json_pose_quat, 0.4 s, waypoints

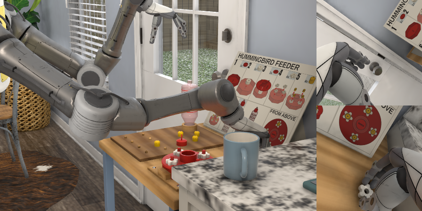R 800 -349 19, 0 0 -100, 100 1 0, 26, tips 15 27 134, 26 68 136, 7 69 135, -11 44 70. L 698 212 312, 18 27 -95, -98 3 -18, 104, tips 9 10 133, 25 -112 135, 6 -113 135, -11 -113 131. Base. Camera 280 -1519 508, 21 95 -25, 98 -22 -1
{"right": {"position": [0.800, -0.349, 0.019], "rotation": [0.002, -0.704, -0.710, 0.000], "gripper": 0.026, "thumb": [0.015, 0.027, 0.134], "index": [0.026, 0.068, 0.136], "middle": [0.007, 0.069, 0.135], "ring": [-0.011, 0.044, 0.070]}, "left": {"position": [0.698, 0.212, 0.312], "rotation": [0.160, -0.695, 0.701, 0.030], "gripper": 0.104, "thumb": [0.009, 0.010, 0.133], "index": [0.025, -0.112, 0.135], "middle": [0.006, -0.113, 0.135], "ring": [-0.011, -0.113, 0.131]}, "base": [0.000, 0.000, 0.000]}

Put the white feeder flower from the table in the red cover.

{"right": {"position": [0.766, -0.362, 0.069], "rotation": [0.001, -0.702, -0.712, -0.001], "gripper": 0.011, "thumb": [0.016, 0.040, 0.132], "index": [0.025, 0.061, 0.134], "middle": [0.006, 0.065, 0.134], "ring": [-0.011, 0.044, 0.066]}, "left": {"rotation": [0.157, -0.695, 0.701, 0.029]}, "base": [0.000, 0.000, 0.001]}
